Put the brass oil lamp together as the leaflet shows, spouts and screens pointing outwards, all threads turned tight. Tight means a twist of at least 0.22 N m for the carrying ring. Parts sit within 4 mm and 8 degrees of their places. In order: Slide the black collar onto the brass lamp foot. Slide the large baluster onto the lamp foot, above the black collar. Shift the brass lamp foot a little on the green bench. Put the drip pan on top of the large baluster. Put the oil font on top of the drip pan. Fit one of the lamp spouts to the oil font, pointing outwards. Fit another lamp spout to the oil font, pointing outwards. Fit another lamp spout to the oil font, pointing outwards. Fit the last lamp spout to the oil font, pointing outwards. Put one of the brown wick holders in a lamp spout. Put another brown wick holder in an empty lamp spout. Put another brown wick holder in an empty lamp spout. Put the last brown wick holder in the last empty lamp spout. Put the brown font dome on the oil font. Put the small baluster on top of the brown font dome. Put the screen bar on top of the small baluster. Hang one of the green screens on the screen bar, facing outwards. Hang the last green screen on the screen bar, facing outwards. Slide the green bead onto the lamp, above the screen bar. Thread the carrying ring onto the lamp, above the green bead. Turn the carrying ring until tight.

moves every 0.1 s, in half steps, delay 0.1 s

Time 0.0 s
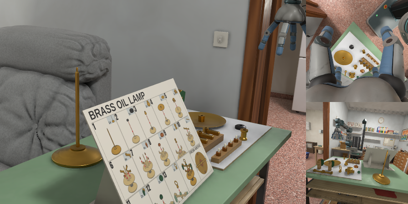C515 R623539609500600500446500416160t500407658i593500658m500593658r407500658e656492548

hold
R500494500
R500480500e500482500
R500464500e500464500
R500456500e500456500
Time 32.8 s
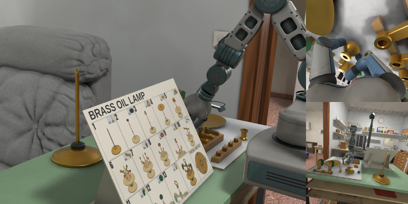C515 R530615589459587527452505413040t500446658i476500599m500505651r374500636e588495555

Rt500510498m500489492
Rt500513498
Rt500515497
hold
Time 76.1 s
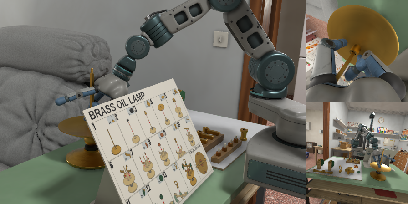C515 R458591529453587488544511411045t500448660i477500598m500512652r374500636e549495541

Rm500512505
Rm500508504
Rt500499499m500505503
hold
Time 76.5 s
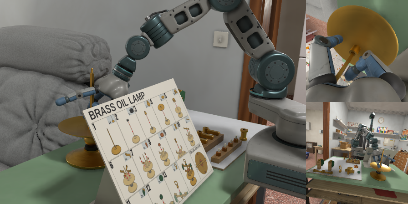C515 R459592529453587488544511411069t500436658i477500598m500524657r374500636e549495541

Rm500501501
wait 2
R500488498
R505474495
R525460499
R546452504
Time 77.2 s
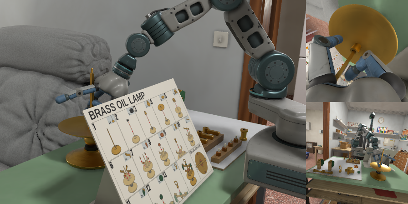C515 R459589529453587488544511411070t500436657i477500598m500524657r374500636e551494541

R569446512
R581442514498502500500
R574432525498506500500
R559422540498512498500
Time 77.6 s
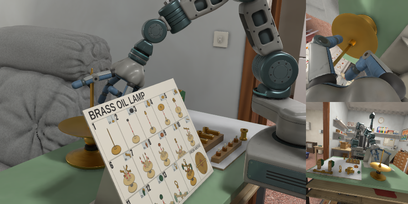C515 R472577531452587488543511410070t500436657i477500598m500524657r374500636e567487543

R545420553497518497500
R535422563497522497500
R530428575497524497500
R524438583496526499500
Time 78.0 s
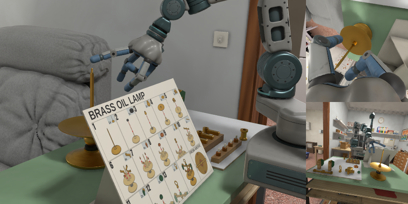C515 R483561541451587492531509406070t500436657i477500598m500524657r374500636e583482545

R520456593496528499500
R518476601496528499500
R514504602496528499500
R511530597496528499500
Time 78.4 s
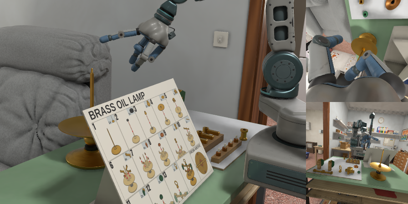C515 R487551561451587499512506401070t500436657i477500598m500524657r374500636e589482547

R509556588496528499500e486512527
R507574576498526502500
R508586563498526502500
R505594550498528502500
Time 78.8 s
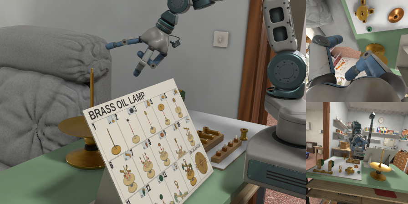C515 R489562580452587506492503400070t500436657i477500598m500524657r374500636e585484553

R502600537498526502500
R502598529500522502500
R502586519500514502500
R500572510500508502500
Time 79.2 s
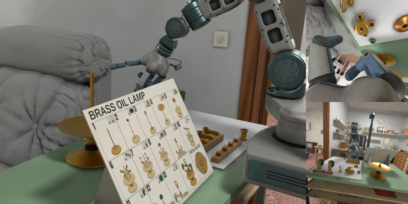C515 R490582590453587513473500404070t500436657i477500598m500524657r374500636e577488557

R501556504
R500542500502502500500
R500524500
hold
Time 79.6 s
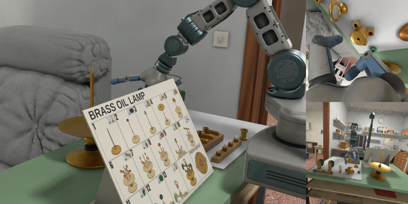C515 R490595592453587515470500405070t500436657i477500598m500524657r374500636e571492560

hold
hold
R502512498
R502528498
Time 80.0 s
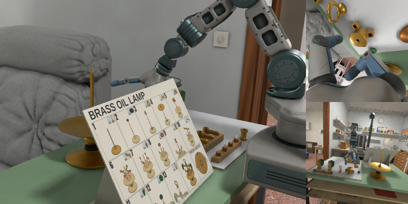C515 R490596592453587515469500405070t500436657i477500598m500524657r374500636e570492560

R502544500
R500552500
R500544500
R500530500
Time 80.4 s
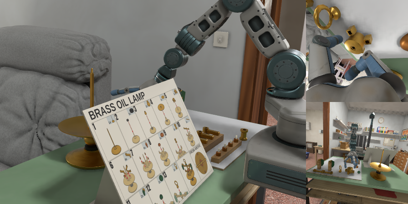C515 R490606591453587515470500405070t500436657i477500598m500524657r374500636e566495562

R500514500
hold
hold
Rt500509500m500494501
Rm500490498
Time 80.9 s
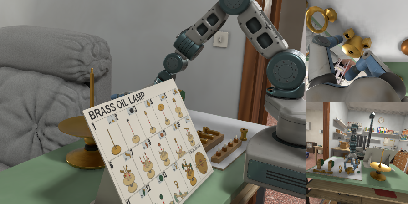C515 R490609592453587515469500405069t500436657i477500598m500524657r374500636e564497563

Rm500489497
Rm500488495
Rm500488495
Rt500502500m500488494
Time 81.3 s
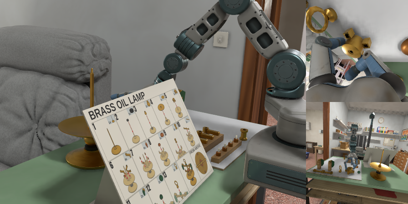C515 R490609591453587515469500405052t500443657i477500598m500514656r374500636e564497563

Rt500504500m500487493
Rt500506500m500486492
Rt500509500
Rt500512500
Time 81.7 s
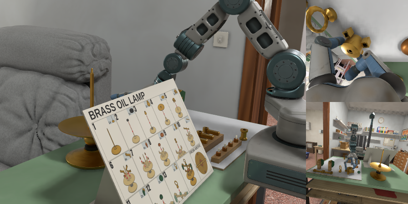C515 R490609591453587515469500405050t500441658i477500598m500511654r374500636e564497563

Rt500514499
hold
R500498500
R500488500
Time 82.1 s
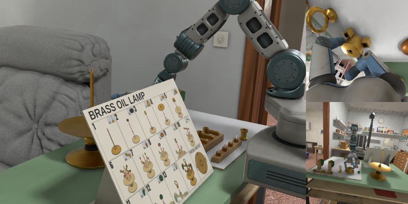C515 R490609592453587516469500405050t500443658i477500598m500512655r374500636e564497563

R498476498
R487458493
R474442486
R460426479500498500500
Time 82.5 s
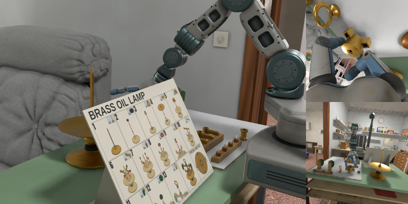C515 R488603591453587515469500405050t500443658i477500598m500512655r374500636e566495562

R453418471
R449414464500496500500
R450416460
R450416458500496500500
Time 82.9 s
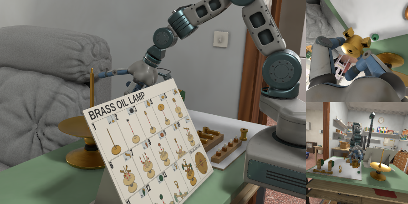C515 R478585584453587514471500404050t500443658i477500598m500512655r374500636e567490556

R451418454500496500500
R454418449502496500500
R458420443502494500500e493498478
R458422439500494500500e488498479
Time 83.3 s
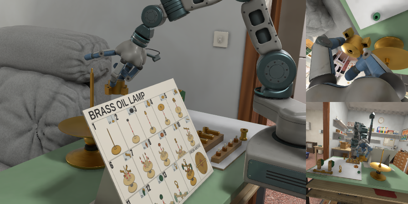C515 R467566571452587513475500403050t500443658i477500598m500512655r374500636e566488549

R463424438500496500500
R464426432500496500500
R469428427500496500500
R474432424500496500500
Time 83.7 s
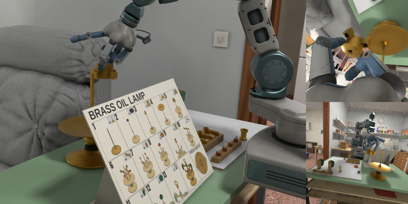C515 R460552559452587511477500403050t500443658i477500598m500512655r374500636e563486545

R477434419502494500500
R483442414
R489448413500496500500
R496460419
